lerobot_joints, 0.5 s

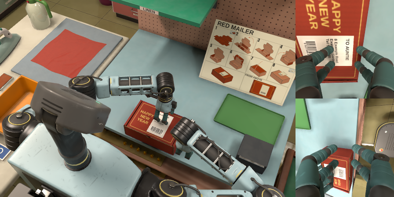R joints 58 63 -70 139 55 -89 -106, 392 -187 986, 33 0 -94, -94 2 -33, 28, tips 19 -22 131, 19 22 131, -19 22 131, -19 -22 131. L joints 70 2 -81 62 -113 86 59, 520 -30 913, 3 0 -100, 100 0 3, 44, tips 19 30 131, 19 -30 131, -19 -29 131, -19 30 131. Torso joints 760. Base. Camera -164 -336 2011, 53 30 -79, 46 -89 -3
{"right_j1.pos": 58.1, "right_j2.pos": 62.6, "right_j3.pos": -70.2, "right_j4.pos": 139.3, "right_j5.pos": 55.0, "right_j6.pos": -89.3, "right_j7.pos": -106.3, "right_grip.pos": 25, "right_thumb_x.pos": 18.6, "right_thumb_y.pos": -22.2, "right_thumb_z.pos": 131.3, "right_index_x.pos": 18.6, "right_index_y.pos": 22.2, "right_index_z.pos": 131.1, "right_middle_x.pos": -18.6, "right_middle_y.pos": 21.7, "right_middle_z.pos": 131.1, "right_ring_x.pos": -18.6, "right_ring_y.pos": -21.7, "right_ring_z.pos": 131.1, "left_j1.pos": 70.0, "left_j2.pos": 2.0, "left_j3.pos": -81.2, "left_j4.pos": 61.8, "left_j5.pos": -113.1, "left_j6.pos": 86.2, "left_j7.pos": 58.6, "left_grip.pos": 39, "left_thumb_x.pos": 18.8, "left_thumb_y.pos": 30.2, "left_thumb_z.pos": 130.9, "left_index_x.pos": 18.6, "left_index_y.pos": -29.6, "left_index_z.pos": 130.9, "left_middle_x.pos": -18.6, "left_middle_y.pos": -29.4, "left_middle_z.pos": 131.1, "left_ring_x.pos": -18.6, "left_ring_y.pos": 29.7, "left_ring_z.pos": 131.3, "t1.pos": 760.2, "forward.pos": 0.0, "left.pos": 0.0, "turn_left.pos": 0.0}

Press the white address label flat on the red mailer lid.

{"right_j1.pos": 58.5, "right_j2.pos": 64.5, "right_j3.pos": -69.0, "right_j4.pos": 138.2, "right_j5.pos": 58.4, "right_j6.pos": -88.4, "right_j7.pos": -109.1, "right_grip.pos": 25, "right_thumb_x.pos": 18.6, "right_thumb_y.pos": -22.4, "right_thumb_z.pos": 131.2, "right_index_x.pos": 18.6, "right_index_y.pos": 22.6, "right_index_z.pos": 131.4, "right_middle_x.pos": -18.6, "right_middle_y.pos": 22.2, "right_middle_z.pos": 131.7, "right_ring_x.pos": -18.6, "right_ring_y.pos": -22.5, "right_ring_z.pos": 131.0, "left_j1.pos": 68.4, "left_j2.pos": 4.6, "left_j3.pos": -82.3, "left_j4.pos": 68.6, "left_j5.pos": -114.1, "left_j6.pos": 86.4, "left_j7.pos": 62.9, "left_grip.pos": 40, "left_thumb_x.pos": 18.9, "left_thumb_y.pos": 30.5, "left_thumb_z.pos": 131.3, "left_index_x.pos": 18.6, "left_index_y.pos": -30.1, "left_index_z.pos": 131.0, "left_middle_x.pos": -18.6, "left_middle_y.pos": -29.9, "left_middle_z.pos": 131.5, "left_ring_x.pos": -18.6, "left_ring_y.pos": 29.9, "left_ring_z.pos": 131.4, "t1.pos": 760.3, "forward.pos": 0.0, "left.pos": 0.0, "turn_left.pos": 0.0}
